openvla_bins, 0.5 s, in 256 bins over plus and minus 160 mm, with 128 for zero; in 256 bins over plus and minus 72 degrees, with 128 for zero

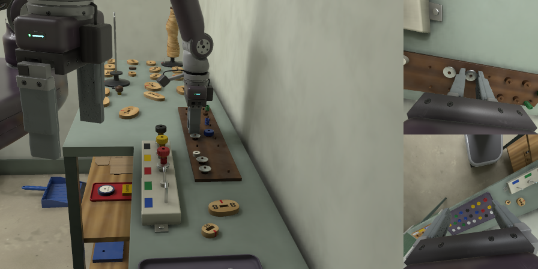R -145 -8 456, -5 92 39, 20 -37 91, 94. L -23 -22 1117, -5 92 39, -13 -39 91, 27. Base. Camera 442, 5 -92 -39

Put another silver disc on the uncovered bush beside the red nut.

128 128 128 128 128 128 255 126 113 104 128 128 128 62 128 128 128
